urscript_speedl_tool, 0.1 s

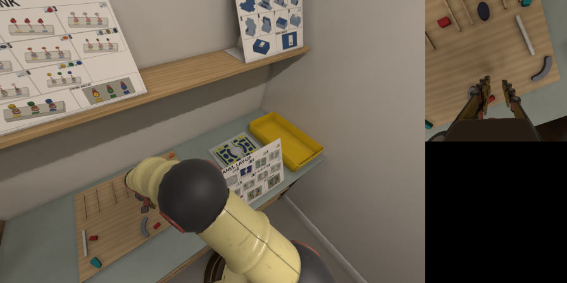R -278 806 261, 1 100 1, 98 -1 20, 29. Base. Camera 904, 0 77 64, 100 0 0

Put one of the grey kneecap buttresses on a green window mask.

speedl(in_tool([-0.124, -0.202, 0.040, 0.00, 0.00, -0.32]), a=5)
rq_move(199)
set_base([0.000, 0.000, 0.00])
